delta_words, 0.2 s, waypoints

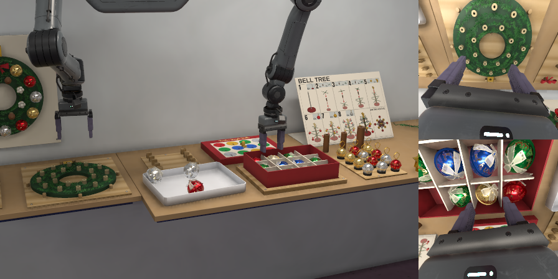R 234 727 2080, 0 100 0, -90 0 -43, 63. L -459 639 1952, 0 100 0, -98 0 -18, 94. Base. Camera 818, 0 32 95, 100 0 0

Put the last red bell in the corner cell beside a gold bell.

R left 12 up 21 near 11 cw 1 L right 1 B500500500
